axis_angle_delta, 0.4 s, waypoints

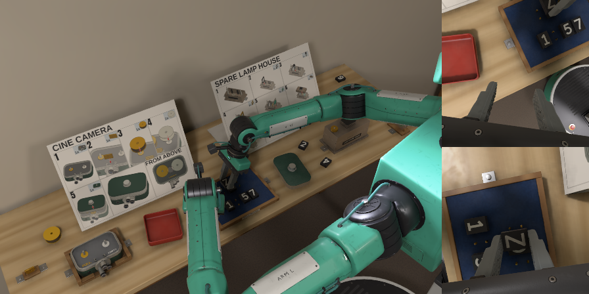R 598 224 63, 4 31 -95, 99 -17 -1, 36. L 493 394 149, 26 -25 -93, -69 -72 1, 52. Base. Camera -171 884 1298, 53 -44 -73, -65 -76 -2

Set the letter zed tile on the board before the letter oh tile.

right position: 0.0 0.0 -1.0; rotation: -0.05 0.16 0.99 1.1; gripper: 3.0
left position: 0.0 0.0 0.0; rotation: 0.56 -0.82 -0.12 0.1
base: 0.0 0.0 0.0
